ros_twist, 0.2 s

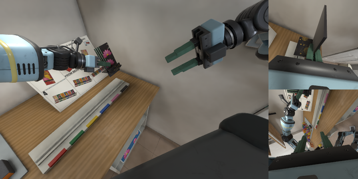R 394 -228 337, 21 80 -55, -12 -54 -83, 48. L 660 -52 216, 28 -83 -48, -78 -49 38, 3. Base. Camera 190 -27 508, 64 -23 -73, -34 -94 0

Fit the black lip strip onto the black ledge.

right_twist: {linear: {x: 0.000, y: 0.000, z: 0.000}, angular: {x: 0.00, y: 0.00, z: 0.00}}
right_gripper: {position: 0.048}
left_twist: {linear: {x: 0.062, y: 0.025, z: -0.131}, angular: {x: 0.15, y: 0.16, z: 0.21}}
left_gripper: {position: 0.000}
cmd_vel: {linear: {x: 0.000, y: 0.000}, angular: {z: 0.00}}
